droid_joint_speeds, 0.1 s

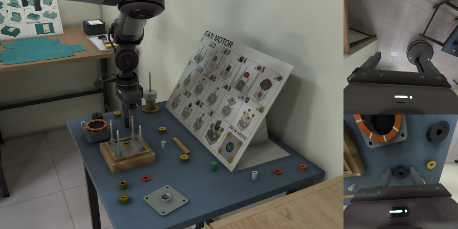R joints 81 23 -115 87 -61 -7 -11, 457 -97 17, 0 0 -100, 27 96 0, 52. L joints -9 123 4 111 -71 28 120, 402 425 309, 0 0 -100, 0 -100 0, 110. Torso joints 816. Base. Camera -92 -925 546, 59 67 -46, 75 -66 0

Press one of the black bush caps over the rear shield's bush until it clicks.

[0.00, -0.01, 0.00, -0.01, 0.00, 0.00, 0.00, 0.89, 0.00, 0.00, 0.00, 0.00, 0.00, 0.00, 0.00, 0.00, 0.000, 0.000, 0.000, 0.00]
